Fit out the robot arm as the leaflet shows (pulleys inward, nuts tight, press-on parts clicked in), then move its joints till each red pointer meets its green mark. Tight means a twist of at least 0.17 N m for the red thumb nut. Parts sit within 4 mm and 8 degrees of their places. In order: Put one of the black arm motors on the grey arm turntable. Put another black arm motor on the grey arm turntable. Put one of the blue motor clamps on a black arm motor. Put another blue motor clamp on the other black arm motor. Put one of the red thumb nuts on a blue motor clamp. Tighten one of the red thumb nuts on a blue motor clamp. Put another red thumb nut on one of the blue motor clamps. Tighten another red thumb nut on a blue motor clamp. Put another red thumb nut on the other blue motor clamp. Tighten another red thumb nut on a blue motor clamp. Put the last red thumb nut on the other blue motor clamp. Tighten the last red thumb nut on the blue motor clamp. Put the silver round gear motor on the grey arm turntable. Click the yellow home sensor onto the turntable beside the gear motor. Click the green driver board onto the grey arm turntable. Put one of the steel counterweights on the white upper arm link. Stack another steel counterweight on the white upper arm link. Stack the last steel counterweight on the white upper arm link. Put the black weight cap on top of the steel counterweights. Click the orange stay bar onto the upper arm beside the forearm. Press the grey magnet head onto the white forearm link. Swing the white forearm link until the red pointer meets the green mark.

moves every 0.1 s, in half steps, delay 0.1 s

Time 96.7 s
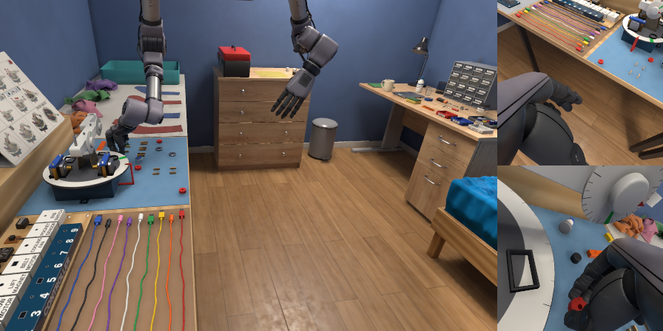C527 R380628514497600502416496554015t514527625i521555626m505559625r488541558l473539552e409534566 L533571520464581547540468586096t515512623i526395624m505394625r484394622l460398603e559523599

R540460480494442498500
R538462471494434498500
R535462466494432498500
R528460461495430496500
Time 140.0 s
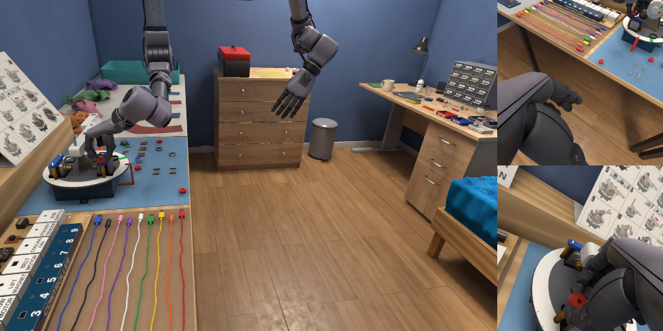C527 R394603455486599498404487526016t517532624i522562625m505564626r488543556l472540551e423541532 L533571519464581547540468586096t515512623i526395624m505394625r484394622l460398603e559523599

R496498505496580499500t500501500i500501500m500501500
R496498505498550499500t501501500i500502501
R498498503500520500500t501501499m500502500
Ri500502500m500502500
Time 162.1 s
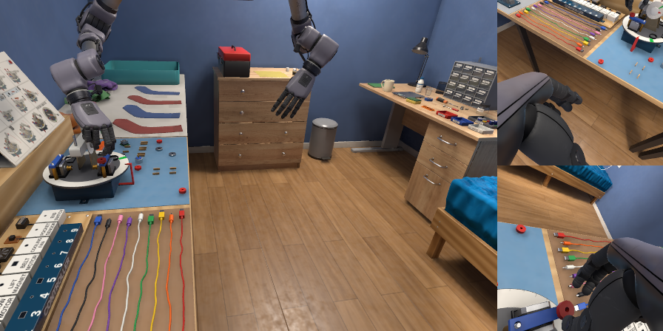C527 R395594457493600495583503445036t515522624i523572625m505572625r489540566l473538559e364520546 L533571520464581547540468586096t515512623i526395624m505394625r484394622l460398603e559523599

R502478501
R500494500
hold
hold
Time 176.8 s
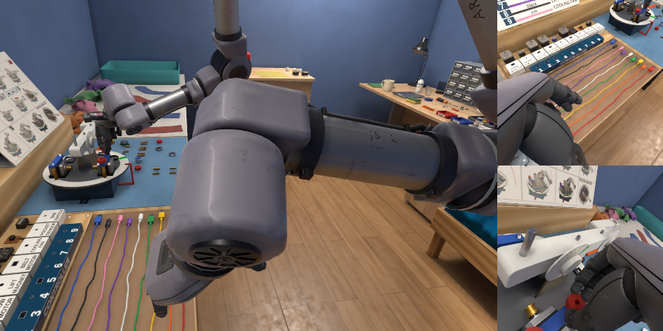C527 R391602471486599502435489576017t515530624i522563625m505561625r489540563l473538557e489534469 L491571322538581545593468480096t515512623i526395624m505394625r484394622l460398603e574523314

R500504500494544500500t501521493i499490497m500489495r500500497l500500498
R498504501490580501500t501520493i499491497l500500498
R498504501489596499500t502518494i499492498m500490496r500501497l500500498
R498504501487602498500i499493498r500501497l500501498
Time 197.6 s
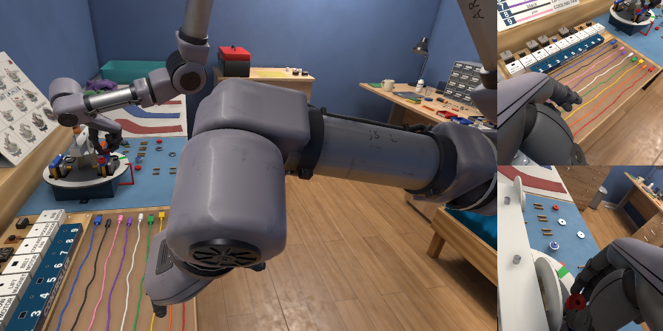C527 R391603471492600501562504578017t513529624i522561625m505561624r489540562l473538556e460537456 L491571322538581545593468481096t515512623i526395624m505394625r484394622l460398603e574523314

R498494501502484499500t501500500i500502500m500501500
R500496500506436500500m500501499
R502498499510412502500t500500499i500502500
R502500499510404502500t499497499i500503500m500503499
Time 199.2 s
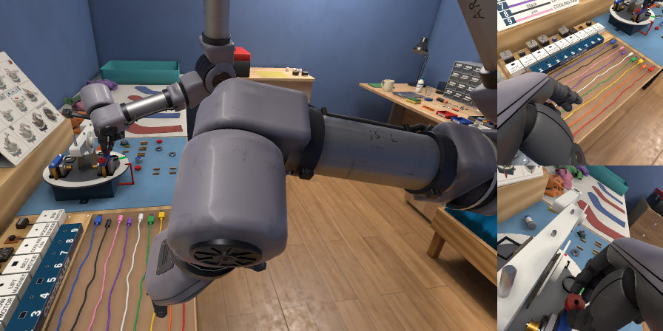C527 R391603471489599502494497600015t513530624i522561625m505559624r489540561l473538556e479537461 L491571322538581545593468481096t515512623i526395624m505394625r484394622l460398603e574523314

R498500501489602496500t505517495i499492497l500500498
R497500503489594496500t502509498i500496499m500498499r500500499l500500499
R497500503492584497500t499500500i500499500m500500501r500500502l500500501
R497500503495560497500i500501500m500501500r500500502
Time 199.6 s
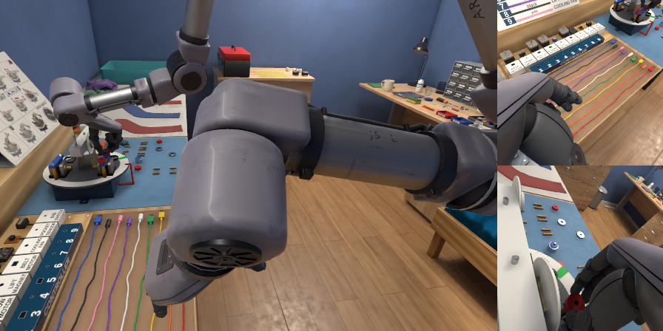C527 R391603471492600501562504578017t513529624i522561625m505559624r489540559l473538554e460537456 L491571322538581545593468481096t515512623i526395624m505394625r484394622l460398603e574523314

R498500501497528497500t501500500i500501500
Rt501500500i500501500m500501500
Ri500502500m500501500
Rt501496499i500505500m500504500
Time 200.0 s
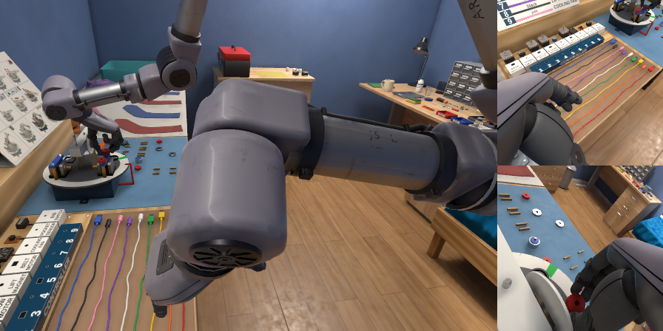C527 R391603471493600501576504565020t512527624i522562625m505561624r489540561l473538555e454535457 L491571322538581545593468481096t515512623i526395624m505394625r484394622l460398603e574523314

Rt501496499m500505500
Rm500504500
Rt501500500i500502500m500503500r500500502l500500502
R500498500501484502500t502501501m500502501r500500504l500500503
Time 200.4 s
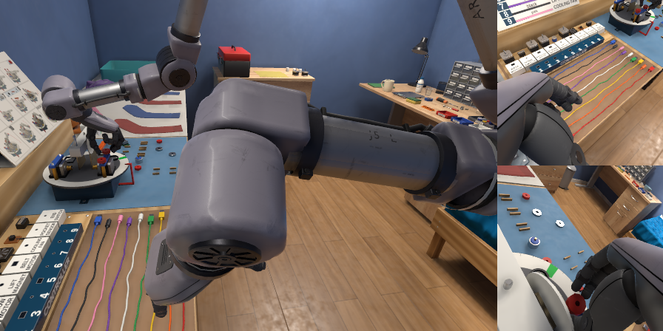C527 R391603471493600501576504565028t513523623i522567625m505566624r489540561l473538555e454535457 L491571322538581545593468481096t515512623i526395624m505394625r484394622l460398603e574523314

R499496498504456502500m500502501r500500504l500500503
R500498497507430502500m500502501r500500503l500500502
R500500497510412502500i500501500
R502500499511400504500r500500501l500500501
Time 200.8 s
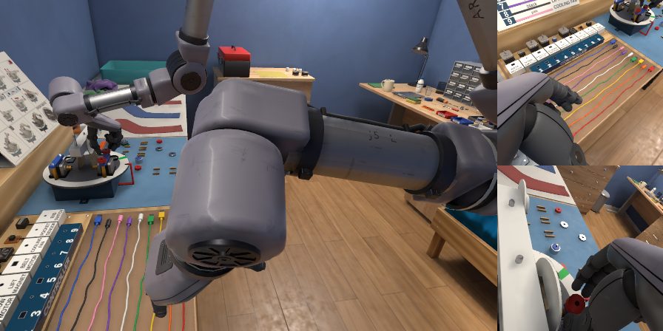C527 R390602471492600502553503585029t514524624i522568625m505568625r489540565l473538558e460537456 L491571322538581545593468480096t515512623i526395624m505394625r484394622l460398603e574523314

R502500499511398504500
R502500499510398502500t500504500i500498500m500497500
R502500499510400502500t500506500i500496500m500495500
R502502499508406503500
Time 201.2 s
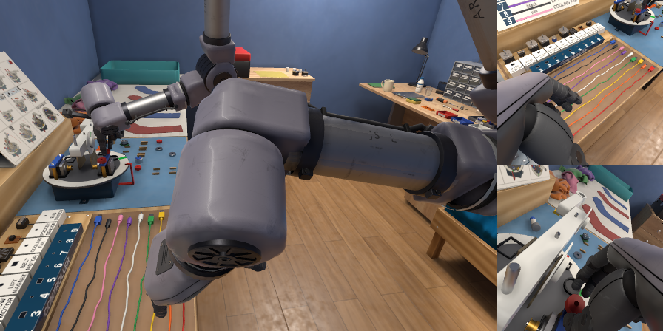C527 R391602471489599502471495595026t515526624i522568625m505567625r489540566l473538559e479537462 L491571322538581545593468480096t515512623i526395624m505394625r484394622l460398603e574523314

R503504500507418505500t501500500i500496500m500495500
R503506500t500499500i500496500
R501504502498518501500t500505499i500499500m500499500
R497502500492564499500t500515496i500496499m500496498r500500498l500500498
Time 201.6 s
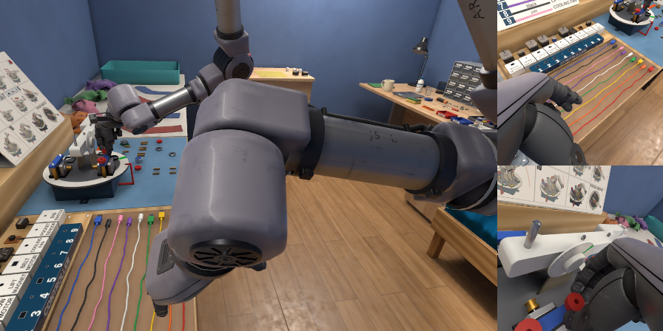C527 R391603471487599502434490574021t515527625i522563625m505562625r489540566l473538559e490533472 L491571322538581545593468480096t515512623i526395624m505394625r484394622l460398603e574523314

R497500500489588499500t502521494i500494498m500493497r500500497
R497500503490598498500t503521493i499493497m500492496l500500497
R496498501490602498500t504521493i499492497m500492496r500500497
R496498501490602498500t504522493i499491498m500492497r500500497l500500498
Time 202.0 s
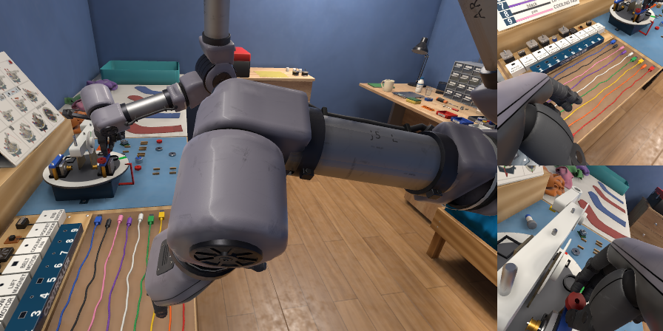C527 R391603471489599502494498600016t514530624i522562624m505561624r489540563l473538557e479537461 L491571321538581545593468481096t515512623i526395624m505394625r484394622l460398603e574523314

R497498503490604498500l500500498
R497498503492596497500t502511497i500496499m500496499r500500499l500500499
R495498504492584497500t500500499i500500499m500501500r500500502l500500501
R498496504t500499500i500501500
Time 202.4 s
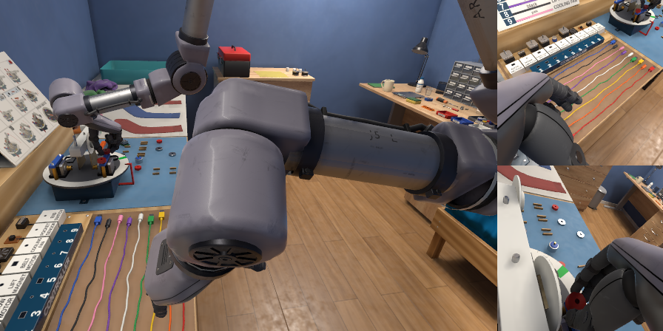C527 R391603471491600502563504578017t514530624i522562625m505561624r489540560l473538555e460537456 L491571322538581545593468481096t515512623i526395624m505394625r484394622l460398603e574523314

R497492503502482499500i500501500
R500494500507436499500t501500500i500502500m500500499
R502498499508414501500m500501500
R502500499510402502500t500498500i500503500m500503500
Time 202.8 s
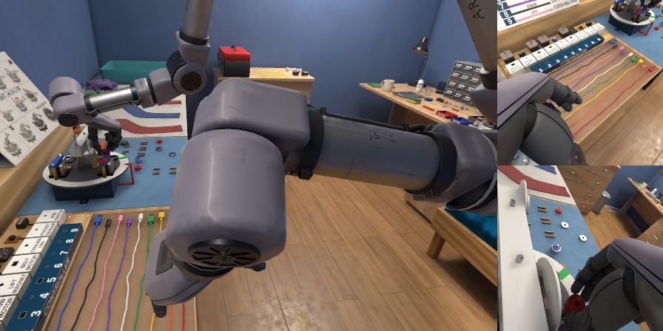C527 R391602471492600502545502589021t514527624i522564624m505563624r489540562l473538556e461537456 L491571322538581545593468481096t515512623i526395624m505394625r484394622l460398603e574523314

R500500500511398504500m500503500
R502502499511398504500t501505500i500499501m500501501r500500504l500500503
R502502499511398504500m500501501
R502502499508406503500i500497501m500501501r500500503l500500503
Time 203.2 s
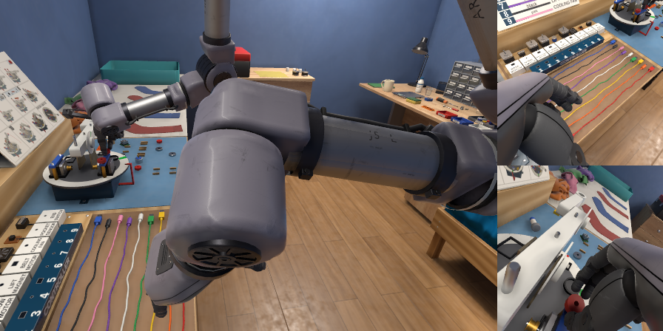C527 R391602471489599503471494595023t514528625i522566625m505565625r489540565l473538558e479537461 L491571322538581545593468480096t515512623i526395624m505394625r484394622l460398603e574523314

R503504500507418502500t501505499i500499500m500498500l500500501
Rt501513496i500495498m500493498r500500498l500500499
R501504504497518503500t501521493i499491497m500489496r500500497l500500497
R498502504491566502500t501521493
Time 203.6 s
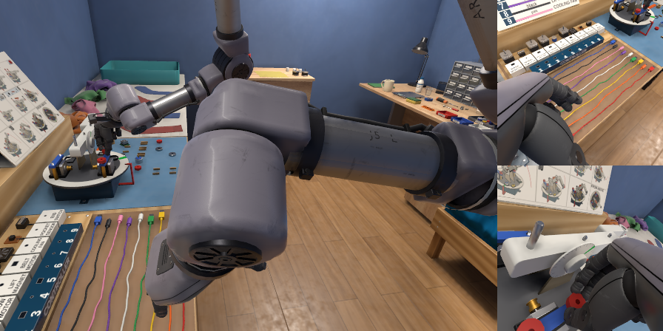C527 R391602470487599502433490574017t516531624i522563625m505563625r489540565l473538559e490533471 L491571322538581545593468481096t515512623i526395624m505394625r484394622l460398603e574523314

R498502504489590499500t501521493r500500497l500500498
R498502504490600498500t501520493r500500497l500500498
R500500503490604498500t501519494l500500498
R501502504489604496500t502518494i500495498m500493497r500500497l500500498
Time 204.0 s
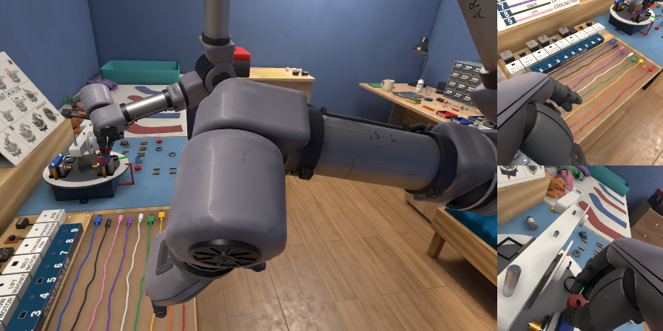C527 R390603471488599502494497600016t515531624i522561625m505563625r489540561l473538556e479537461 L491571321538581545593468481096t515512623i526395624m505394625r484394622l460398603e574523314

R501502504489602496500t502517495m500494498l500501498
R503500503490598495500t501509497i500498499m500497499r500500499l500500499
R503500503492586497500t500501500i500500501m500500501r500500502l500500501
R501498502495542497500t500500499i500501500m500501500r500500502
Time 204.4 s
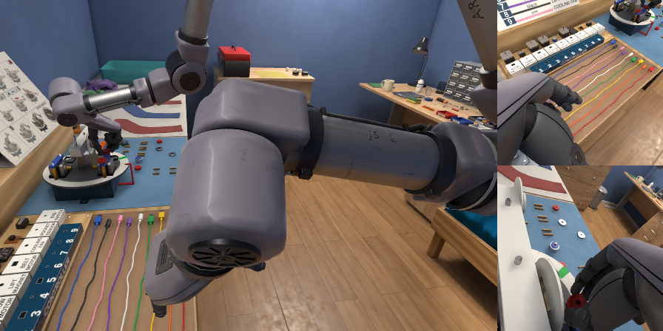C527 R390603471491600501562504578017t515530624i522562624m505563624r489540559l473538554e460537456 L491571322538581545593468481096t515512623i526395624m505394625r484394622l460398603e574523314

R500496500502482499500t500500499i500501500m500501500
R502498499507436499500i500502500m500501500
R503498497508412501500t500499500m500501500
R502500499510402502500t500497500i500504500m500504500
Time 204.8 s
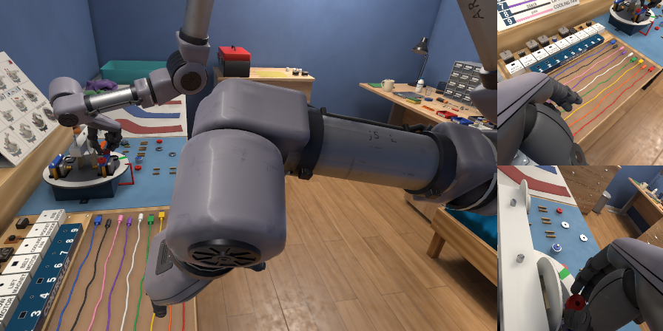C527 R390602471492600502544502590020t516529624i522563625m505564625r489540561l473538555e461537456 L491571322538581545593468481096t515512623i526395624m505394625r484394622l460398603e574523314

R503502500511400504500t499496500m500503500
R502500499511398504500t499500500i500498500m500496500r500500505l500499505
R502500499511398504500t500500501i500498501m500496501
R502502499510406505500m500496500
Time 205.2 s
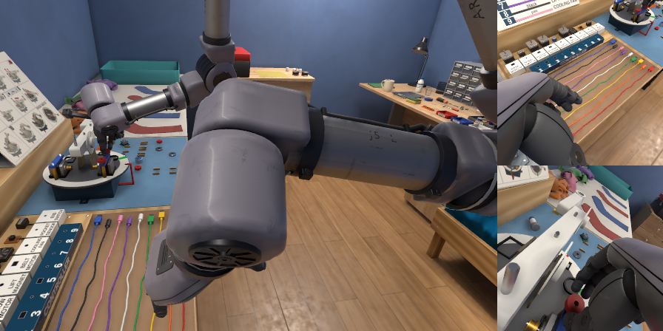C527 R391602471489599502471495596024t515526624i522565625m505565625r489540564l473537558e479537461 L491571322538581545593468480096t515512623i526395624m505394625r484394622l460398603e574523314

R503504500508416503500t500505500i500499500
R502504499t501516496i499493498m500493497r500500498l500501498
R499502498496516501500t502524492i499489496m500489496r500500497l500500497
R497500500490564501500t502524491i499488496m500490496
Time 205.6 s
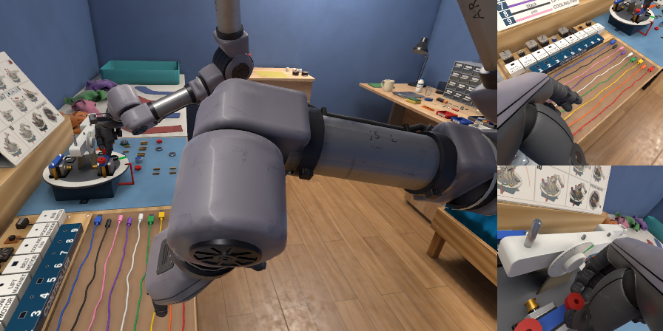C527 R391603471487599502434490574017t515530624i522563625m505561624r489540565l473538559e490533471 L491571322538581545593468481096t515512623i526395624m505394625r484394622l460398603e574523314

R496500501490588501500t503521492r500500497l500500498
R496500501490600498500t504520494r500500497l500500498
R497498500490604498500i499490497m500492497l500500498
R497498500490602498500t504519494i499491497m500493497r500500497l500500498
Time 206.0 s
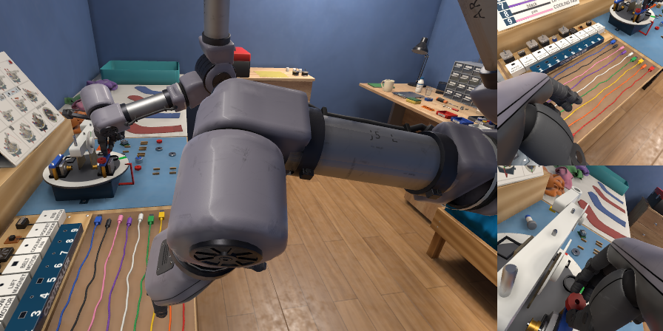C527 R391603471489599502495498600016t513530624i522562625m505560624r489540561l473537556e479537461 L491571322538581545593468481096t515512623i526395624m505394625r484394622l460398603e574523314

R497500503489602496500t504518495i499492498m500494498l500500498
R497498503489596496500t502509498i500496499m500497499r500500499l500500499
R497498503492584497500t500501500i500501500m500500501r500500502l500500501
R498498501495558497500t500500499m500501500r500500502
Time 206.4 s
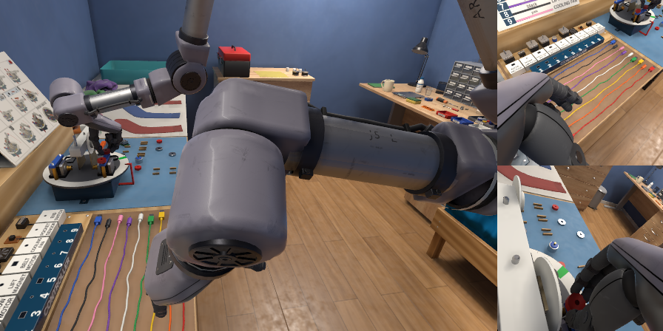C527 R391603471492600501562504578017t513529625i522562625m505560624r489540559l473537554e460537456 L491571322538581545593468481096t515512623i526395624m505394625r484394622l460398603e574523314

R497498500496526498500t501500500i500501500
Ri500501500m500501499
Rt501499500i500501500
Rt500495500i500505500m500505500
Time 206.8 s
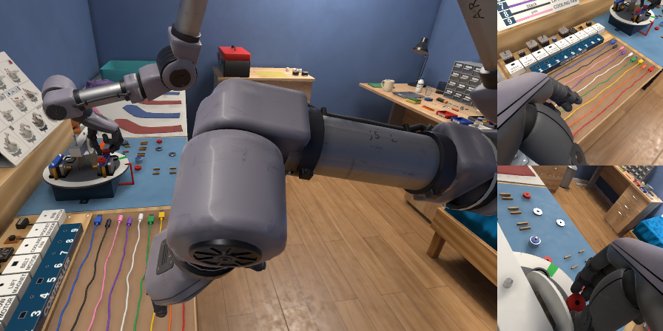C527 R391603471493600501576505565021t513527625i522564625m505562624r489540561l473537555e454535457 L491571322538581545593468481096t515512623i526395624m505394625r484394622l460398603e574523314

Rt501496499i501506500m500507500r500500503l500500502
Rt501498500m500506501r500500504l500500503
Ri500501501m500503501r500500504l500500503
R500498500503482500500l500500502
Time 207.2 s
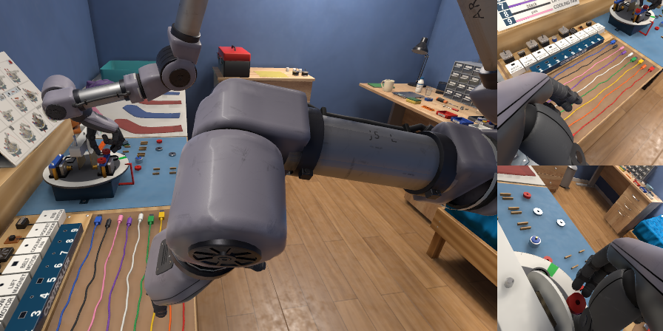C527 R391603471493600500576505565030t514524624i523570625m505569625r489540564l473537557e454535457 L491571322538581545593468481096t515512623i526395624m505394625r484394622l460398603e574523314

R500496500506452500500i500499500
R502498499508426501500r500500501l500500501
R502500499510412502500
R502500499511404504500
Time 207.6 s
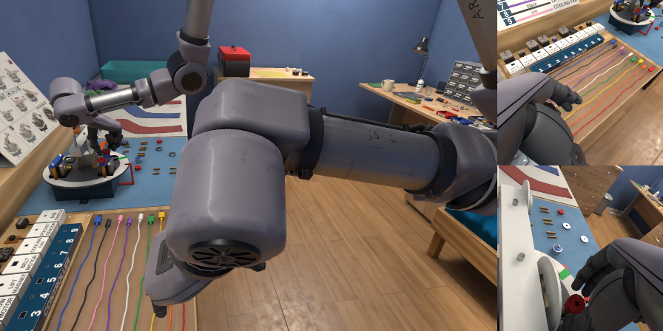C527 R390602471492600502543502590030t514524624i522568625m505569625r489540566l473537559e461537456 L491571322538581545593468480096t515512623i526395624m505394625r484394622l460398603e574523314

R503500497511400504500t501501500
R503502497510398502500t501504500i500497500m500496500
R502502499510396502500t500506500i500496500m500495500
R502502499508408503500t500505500i500496500m500495500
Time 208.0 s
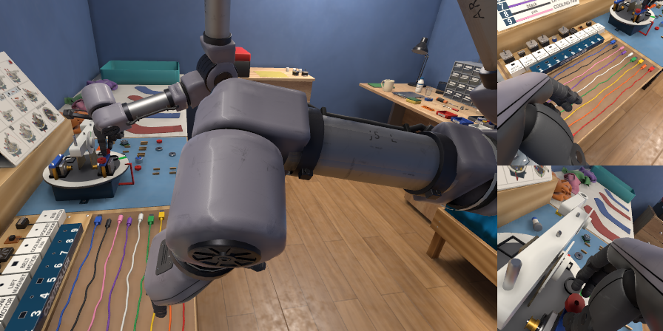C527 R391602471489599502469494595026t515526624i522567625m505567625r489540566l473537559e480537462 L491571322538581545593468480096t515512623i526395624m505394625r484394622l460398603e574523314

R503504500508418503500t499500500i500496500m500495500
R503504500503464503500t500503499i500499500m500499500
R501502502496524501500t501512497i500496499m500496498r500500498l500500499
R497502500493568501500t502521493i499492497m500493496r500500497l500500497
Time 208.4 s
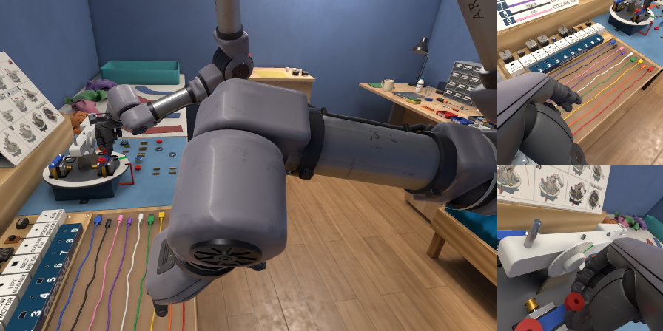C527 R391603471487599502435490575020t515529624i522564625m505563625r489540566l473537559e490533471 L491571322538581545593468480096t515512623i526395624m505394625r484394622l460398603e574523314

R496500501492590499500t503524491i499489496m500491495
R496500501490600498500t504522492i499490497m500493497r500500497
R497498503490602498500t505523492i499489497m500492497r500500497l500500498
R497498503490602498500l500500498
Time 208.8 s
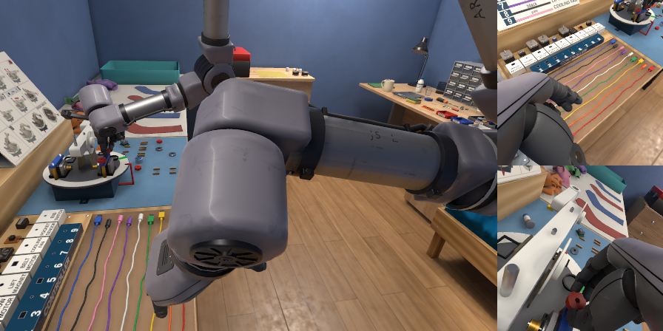C527 R391603471489599502496497600016t513531624i522563625m505561624r489540562l473537556e478538460 L491571321538581545593468481096t515512623i526395624m505394625r484394622l460398603e574523314

R497498503490602498500t505522492r500500497l500500498
R497498503492596497500t502511497i500495499m500497499r500500499l500500499
R498498504492580497500t500501500i500501500m500501500r500500501l500500501
R498496504496536498500t500500499r500500502l500500502
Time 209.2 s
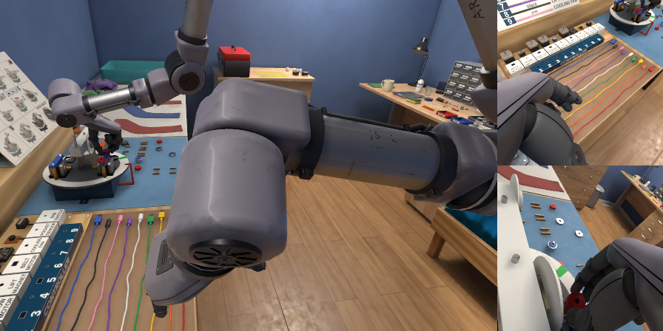C527 R391603471492600502563504577016t513530624i522563625m505561624r489540559l473537554e459537455 L491571322538581545593468481096t515512623i526395624m505394625r484394622l460398603e574523314

R497494503503478500500t500500499i500501500m500501500
R500494500507432499500t501500500i500501500m500501500
R500496500508410501500t501499500i500502500m500501500
R500500500510402502500t500497500i500504500m500503500
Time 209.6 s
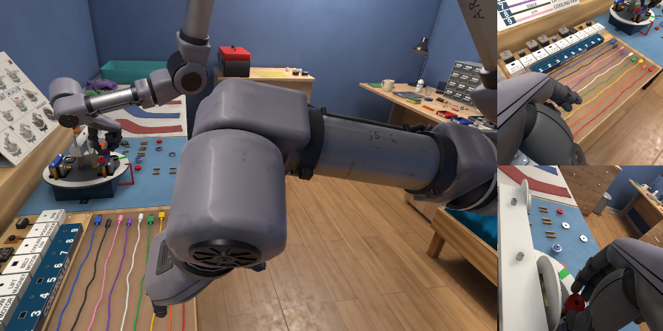C527 R391602471492600502543502590021t513528624i522564625m505563624r489540561l473537556e461537456 L491571322538581545593468481096t515512623i526395624m505394625r484394622l460398603e574523314

R502502499511398504500t501499500i500501500m500503501r500500503l500500502
R503502497511400504500i500496500m500502501r500500505l500500503
R504500499510398502500t501500501i500496501m500501501
R503502500510406502500i500496500
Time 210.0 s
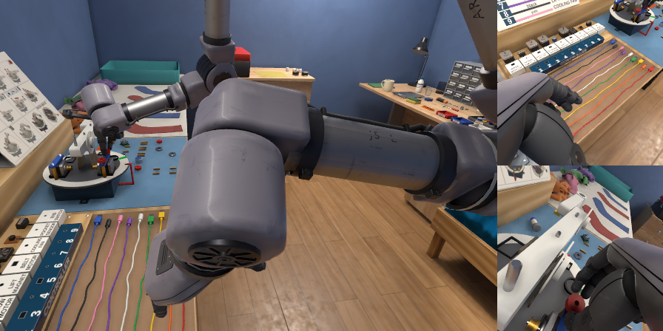C527 R391602471489599503479495598024t514527624i522566625m505566625r489540564l473537558e480537461 L491571322538581545593468480096t515512623i526395624m505394625r484394622l460398603e574523314

R501506502508418503500t501507499i500498499m500497499
R502506499501462502500t502518495i499493497m500491497r500500497l500501498
R500502500494524502500t503526491i499489496m500487495l500500497
R497500500491568502500i499488496r500500497
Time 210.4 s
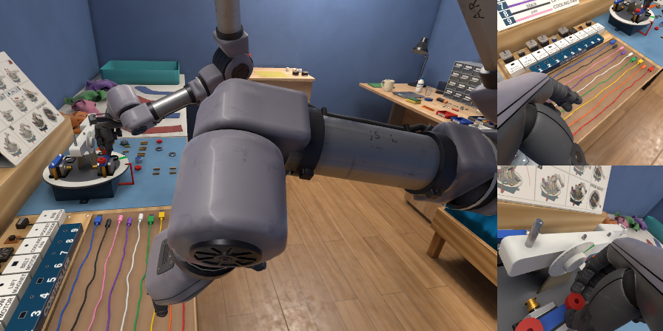C527 R391603471488599503432490573019t515529624i522563625m505563624r489540566l473538559e490533471 L491571322538581545593468480096t515512623i526395624m505394625r484394622l460398603e574523314

R497500503492592499500t503521493m500492497r500500497l500500498
R496500501490602498500t503523492i499488496m500492497l500500498
R497500503490602498500r500500497l500500498
R497500503490604498500t504522492m500493497r500500497l500500498
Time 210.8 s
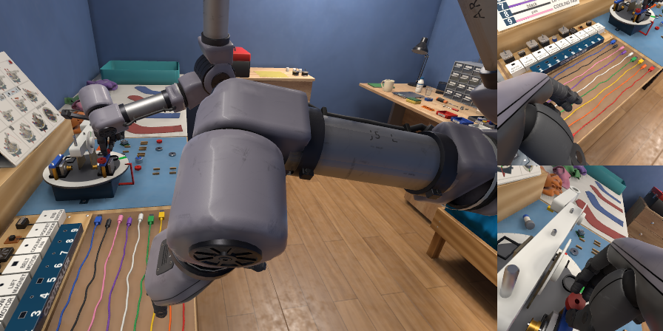C527 R391603471489599503496497600016t513530624i522562625m505561624r489540561l473538555e478538460 L491571322538581545593468481096t515512623i526395624m505394625r484394622l460398603e574523314

R497500503490604498500t504520493i499491497m500494498l500501498
R498500501490594498500t502510497i500496499m500497499r500501500l500500499
R500498503490582498500t500501500i500501500m500500501r500500502l500500501
R498496501496538498500t500499500m500501500
